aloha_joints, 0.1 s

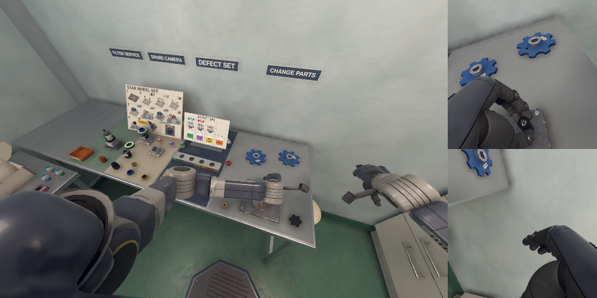R joints 74 74 -94 105 32 -62 14, 529 -387 1082, 17 -54 -83, 96 29 1, 96, tips 15 -12 123, 21 106 124, 4 106 125, -13 107 122, -28 104 102. L joints 2 50 -86 76 10 -67 102, 510 -112 935, 8 -32 -94, -98 -19 -2, 11, tips 14 -33 124, 23 -58 125, 6 -60 125, -10 -43 56, -22 -42 51. Torso joints 715. Base. Camera 110 23 1576, 65 21 -73, 31 -95 0
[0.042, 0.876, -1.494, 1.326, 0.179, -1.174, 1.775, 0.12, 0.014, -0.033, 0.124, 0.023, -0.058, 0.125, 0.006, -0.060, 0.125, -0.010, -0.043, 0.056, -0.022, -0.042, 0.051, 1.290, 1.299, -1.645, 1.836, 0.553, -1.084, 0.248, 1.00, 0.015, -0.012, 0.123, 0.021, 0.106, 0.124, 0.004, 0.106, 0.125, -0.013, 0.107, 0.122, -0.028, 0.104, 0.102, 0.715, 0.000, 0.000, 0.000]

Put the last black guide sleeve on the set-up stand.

[0.036, 0.847, -1.504, 1.286, 0.148, -1.133, 1.790, 0.00, 0.015, -0.039, 0.123, 0.023, -0.055, 0.124, 0.006, -0.057, 0.125, -0.010, -0.042, 0.056, -0.021, -0.042, 0.051, 1.289, 1.299, -1.645, 1.836, 0.552, -1.084, 0.249, 1.00, 0.015, -0.012, 0.123, 0.021, 0.106, 0.124, 0.004, 0.106, 0.125, -0.013, 0.107, 0.122, -0.028, 0.104, 0.102, 0.715, 0.000, 0.000, 0.000]
